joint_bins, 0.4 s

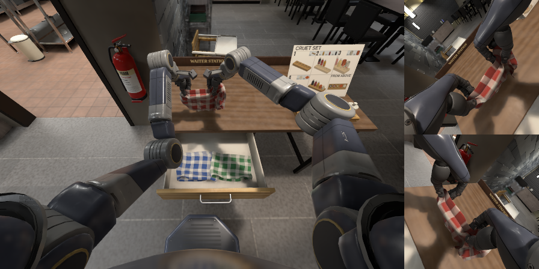R joints 16 82 -79 52 73 -56 8, 691 -51 992, 0 1 -100, 88 48 0, 0, tips 15 39 125, 24 53 126, 2 54 124, -10 43 56, -22 42 51. L joints -20 60 24 59 -10 -80 -21, 682 82 992, 0 0 -100, -94 34 0, 0, tips 14 -43 123, 24 -59 125, 6 -58 124, -10 -43 56, -22 -41 51. Torso joints 601. Base. Head 0 54. Camera 108 0 1452, 58 0 -82, 0 -100 0

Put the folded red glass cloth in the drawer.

144 126 121 174 109 120 167 0 128 128 128 128 128 128 128 128 128 128 128 128 128 128 128 119 109 135 170 131 108 120 0 128 128 128 128 128 128 128 128 128 128 128 128 128 128 128 127 128 128 128 128 128
